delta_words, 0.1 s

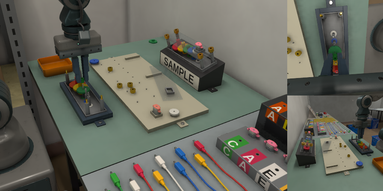R -165 378 699, 0 100 0, -88 0 -48, 10. Camera 1275, 1 53 85, 100 -1 0

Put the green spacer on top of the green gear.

R down 1 close 10
